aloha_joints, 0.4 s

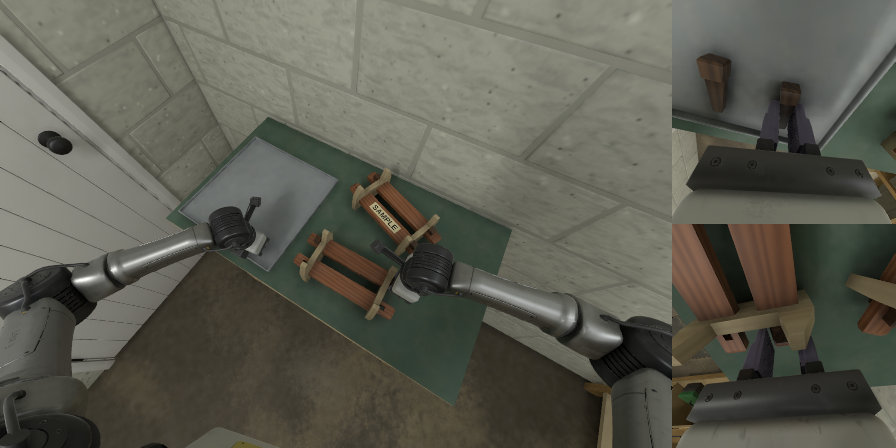R joints 61 37 -89 118 -119 81 8, 395 -104 71, 3 9 -100, 96 -28 0, 30. L joints 26 56 -52 115 -132 80 42, 413 302 21, 14 -2 -99, -14 -99 0, 14. Torso joints 625. Base. Head 15 64. Camera 220 16 703, 42 11 -90, 25 -97 0
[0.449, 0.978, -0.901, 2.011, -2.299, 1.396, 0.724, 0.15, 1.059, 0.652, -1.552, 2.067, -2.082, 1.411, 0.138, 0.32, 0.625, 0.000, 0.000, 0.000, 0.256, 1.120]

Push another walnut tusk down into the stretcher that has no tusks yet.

[0.450, 0.980, -0.900, 2.014, -2.297, 1.398, 0.725, 0.00, 1.116, 0.667, -1.542, 2.116, -2.024, 1.442, 0.162, 0.32, 0.624, 0.000, 0.000, 0.000, 0.254, 1.120]
